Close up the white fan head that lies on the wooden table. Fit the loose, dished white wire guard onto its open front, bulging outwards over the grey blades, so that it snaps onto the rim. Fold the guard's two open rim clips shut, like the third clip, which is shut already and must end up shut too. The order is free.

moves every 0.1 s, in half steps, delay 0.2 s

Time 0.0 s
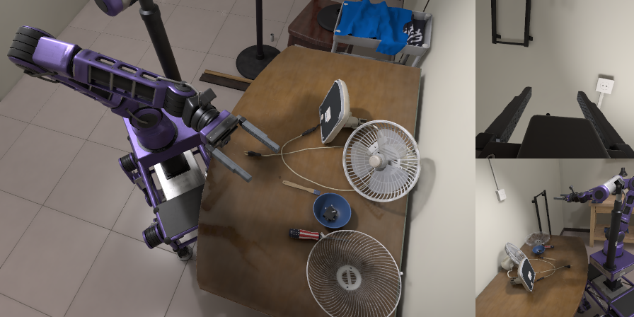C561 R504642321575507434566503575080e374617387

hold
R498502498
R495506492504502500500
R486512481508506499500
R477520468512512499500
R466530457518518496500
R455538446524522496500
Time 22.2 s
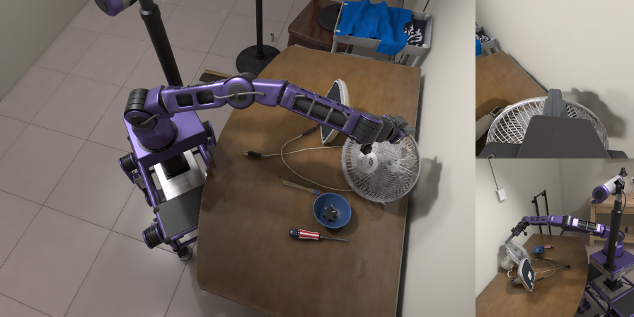C561 R621711385576556533539500408000e491672397

R510510503
R506510503
R504510502
R502508502
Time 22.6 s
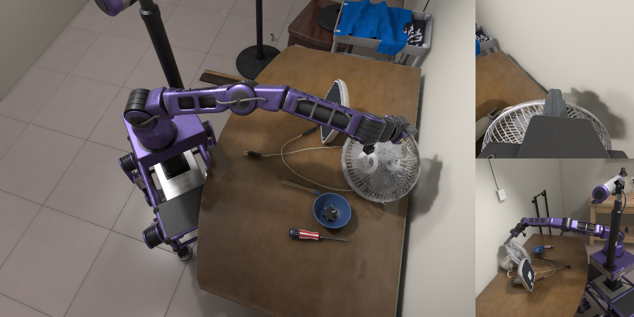C561 R623712386576556533539500408000e492676395

hold
hold
R500500500
hold
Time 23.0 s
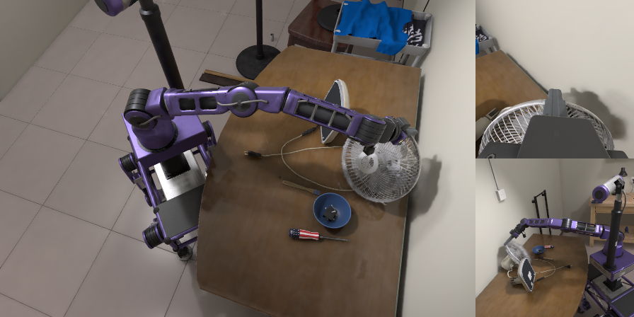C561 R623714386576556533539500408000e492677395

R496494496
R485482493
R478476480502502500500
R478480460502504502500
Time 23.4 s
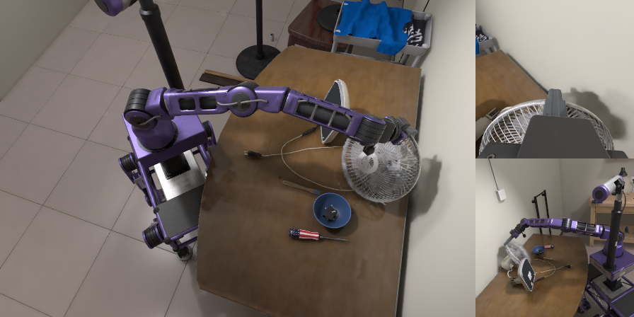C561 R623713386576556533539500408000e491674396

R477492434505508506500e494494480
R474506416507512507500
R471524408509514509500
R471540406511516509500
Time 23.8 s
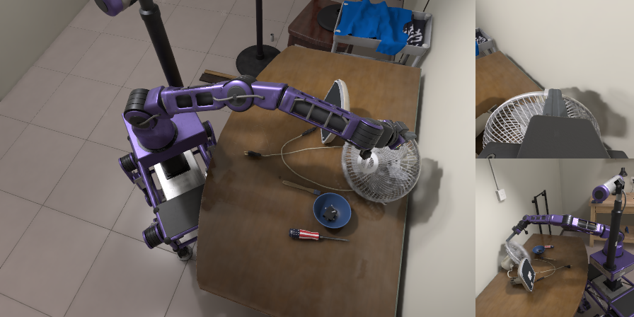C561 R618710375576557531535503406000e490671392

R472554414511518511500
R470564421513518511500
R469574429511518509500
R470584437511518511500
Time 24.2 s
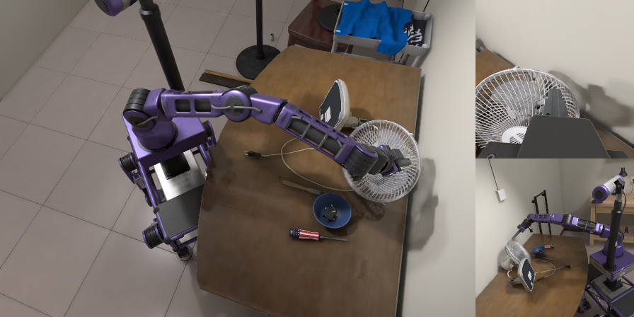C561 R612719356575561526523513404000e489674384

R471586451511518511500e507532487
R473590454511518511500
R479588470509516509500
R488578479507512507500
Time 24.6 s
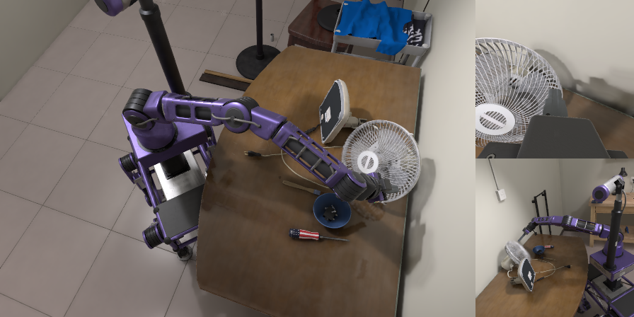C561 R605737343573564521508523403000e490680380

R497566494507510505500
R504560504504508504500
R509548507502506502500
R511532509
